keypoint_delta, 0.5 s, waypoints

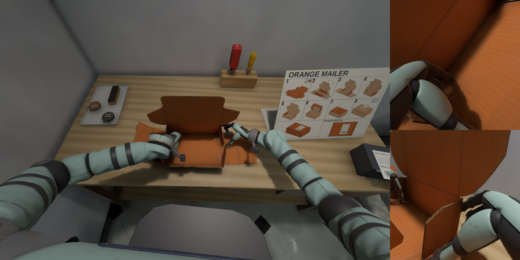R 120 622 380, -73 68 -2, -39 -40 83, 57, tips 15 -9 104, 13 85 104, 5 37 62. L -83 643 339, 1 100 1, -23 1 -97, 62, tips 13 13 102, 13 -87 104, 5 -37 62. Base. Head 5 52. Camera 654, -1 83 55, 100 1 0

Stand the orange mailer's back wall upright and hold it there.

R501510496502504497495495508t478484489i502489503m500500501 L499504498503500515496501485t504492501i501513503m501500500 B500500500 E499499
